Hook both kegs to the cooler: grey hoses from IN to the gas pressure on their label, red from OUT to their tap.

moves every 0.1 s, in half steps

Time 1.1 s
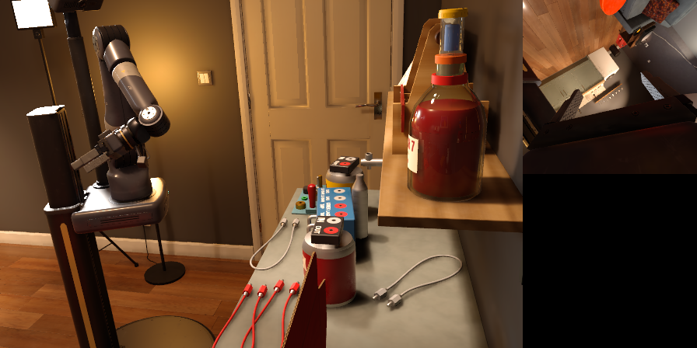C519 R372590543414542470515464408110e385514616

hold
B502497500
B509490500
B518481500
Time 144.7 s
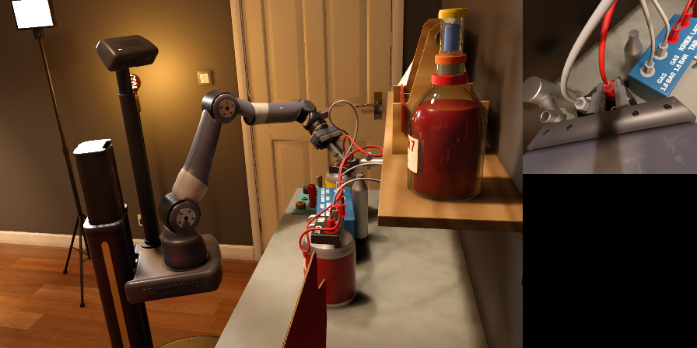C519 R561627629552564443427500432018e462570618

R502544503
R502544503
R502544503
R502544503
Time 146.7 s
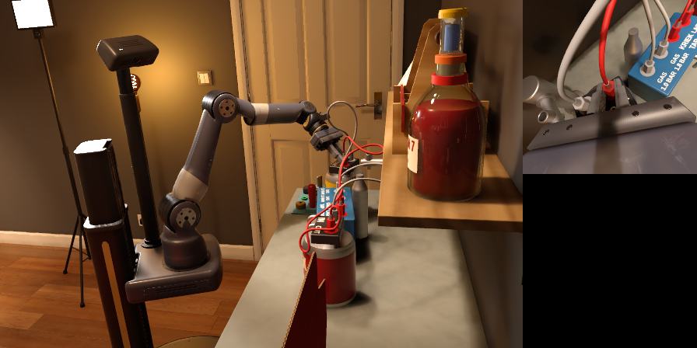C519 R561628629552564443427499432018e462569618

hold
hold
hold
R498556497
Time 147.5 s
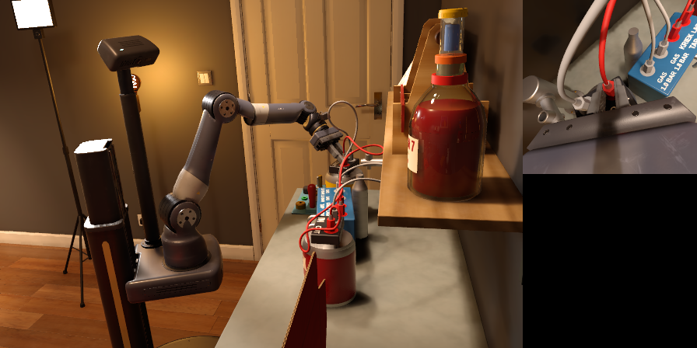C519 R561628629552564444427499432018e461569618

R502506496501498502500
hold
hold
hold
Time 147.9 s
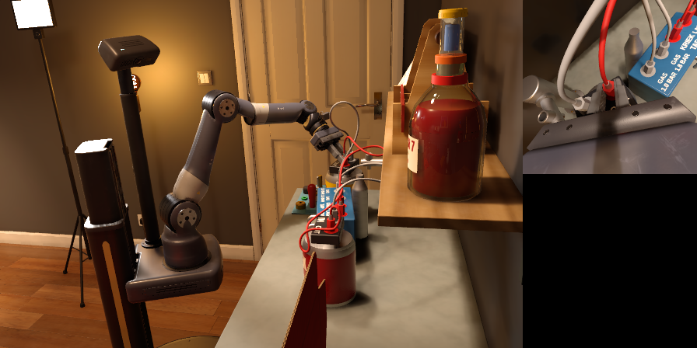C519 R561628628552565444427499431018e461569617

hold
hold
hold
R499498498
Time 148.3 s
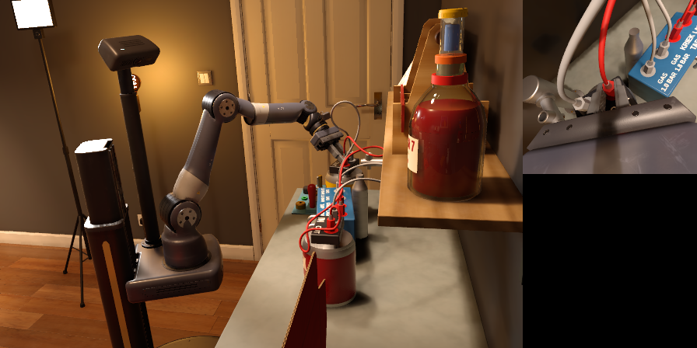C519 R561628628552565444427499431018e461569617

hold
hold
hold
hold
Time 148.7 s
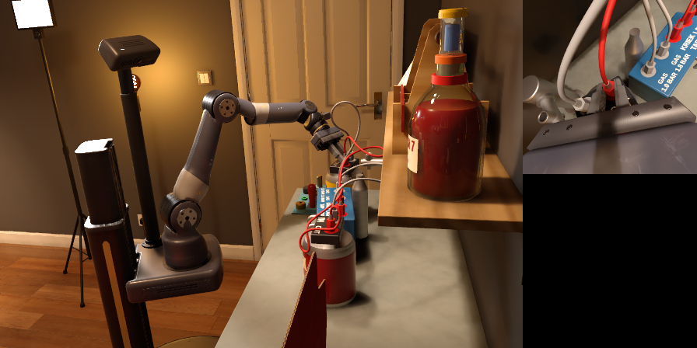C519 R562628628552565445427499431018e461569617

R496500498500500500515
hold
R497502500
hold
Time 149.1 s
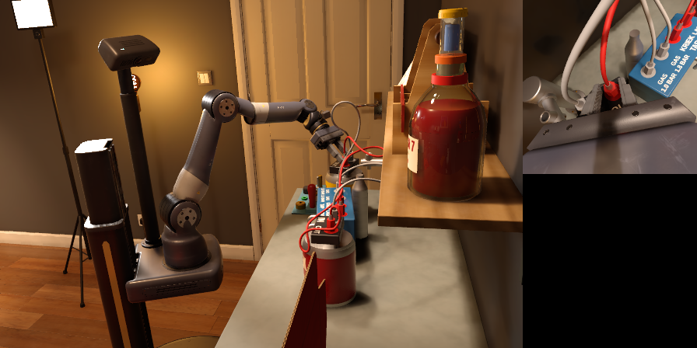C519 R562627628552565445428499431033e461569617

R496506501
R492502506
R486492512
R478476520
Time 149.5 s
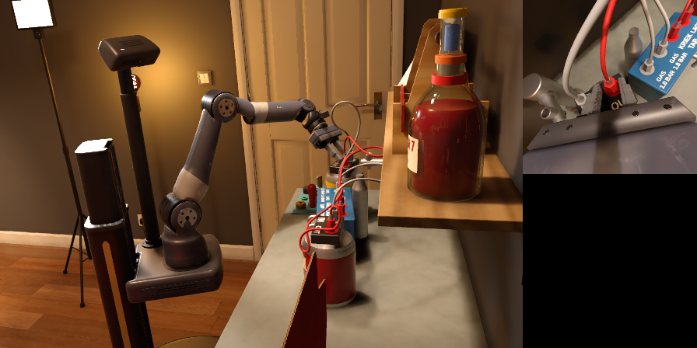C519 R560626631552565444428499431033e461569618

R467464530
R460456538501502502500
R457452543504502502500
R453450548504500502500
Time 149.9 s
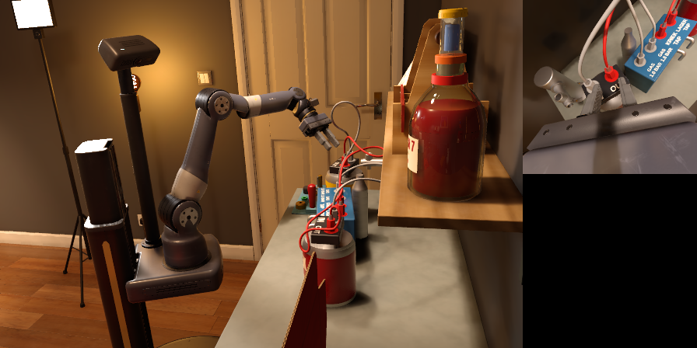C519 R551616640551566445427499432033e456567619

R450450550505500504500
R448450551506500505500
R451450549503500505500
R455456544503500505500
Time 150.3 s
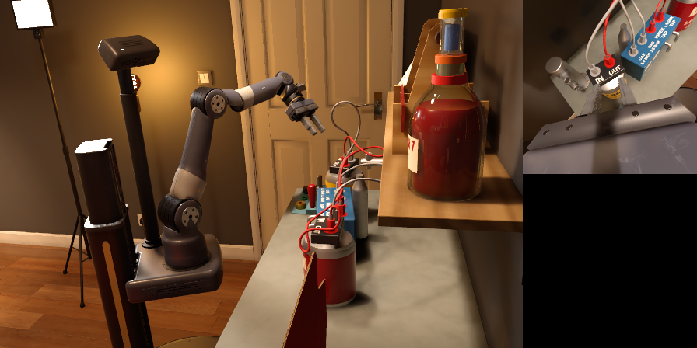C519 R540605651549570447427499431033e452566622

R464466535
R476476522504500502500
R485486510
hold
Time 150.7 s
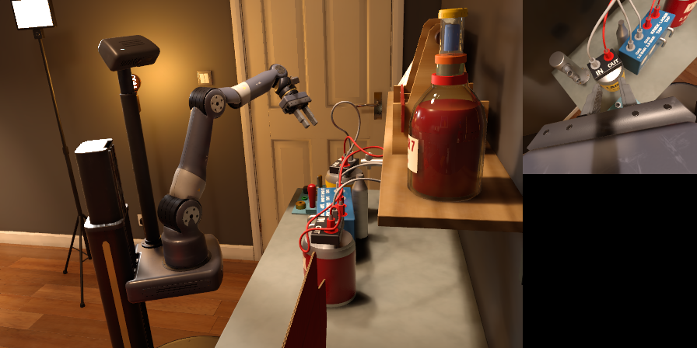C519 R536601656548571449427499431033e451566624

hold
hold
hold
hold
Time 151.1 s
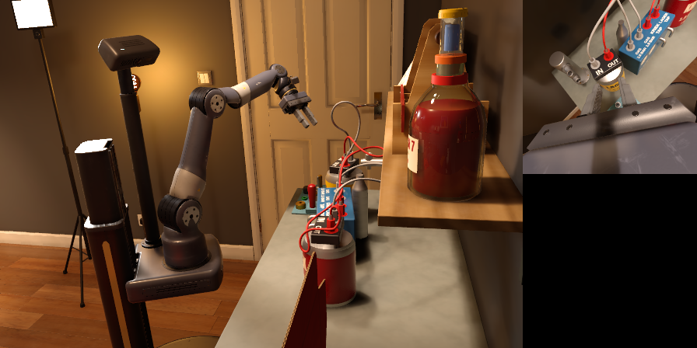C519 R536601656548571449427499431033e450566624

R500500497
hold
hold
hold
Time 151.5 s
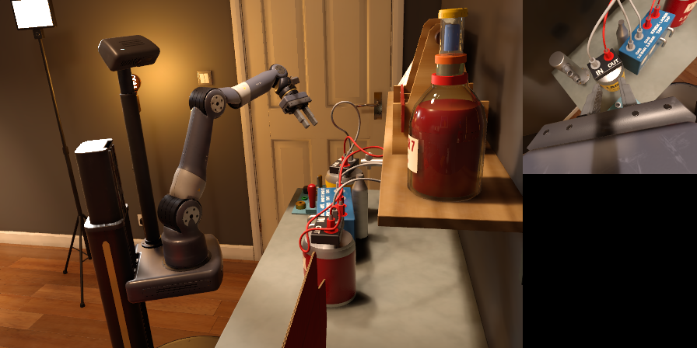C519 R536601656548571449427499431033e451567624

hold
hold
hold
hold
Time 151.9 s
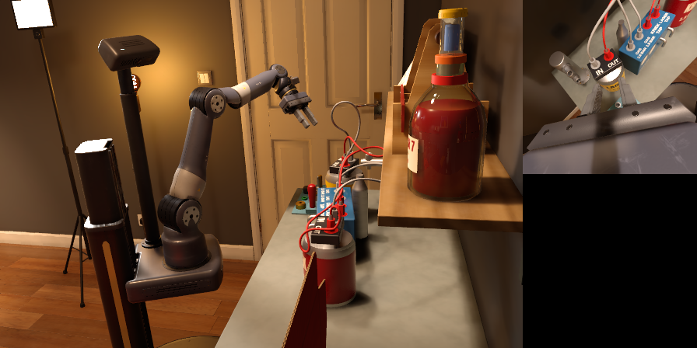C519 R536601656548571449427499431033e451567624

hold
hold
hold
hold
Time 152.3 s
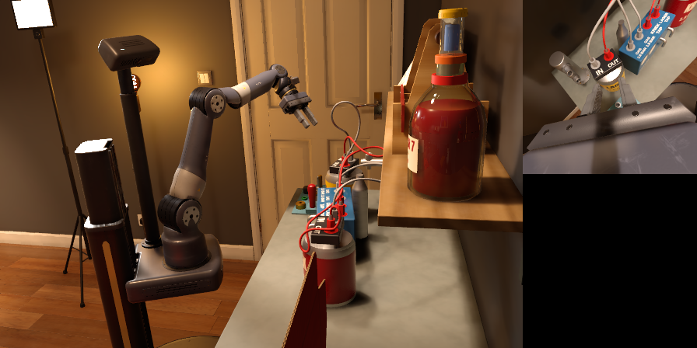C519 R536601656548571449427499431033e451567624

hold
hold
hold
hold
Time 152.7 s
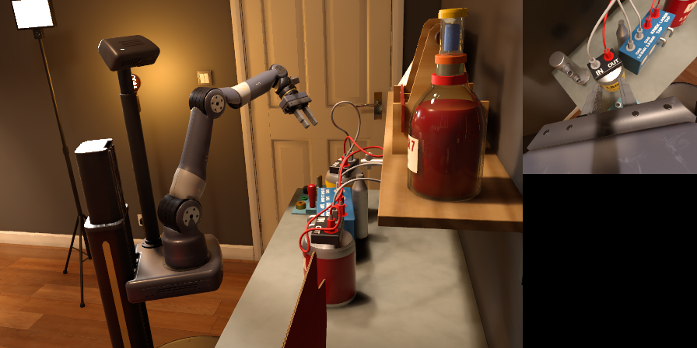C519 R536601656548571449427499431033e451567624

done
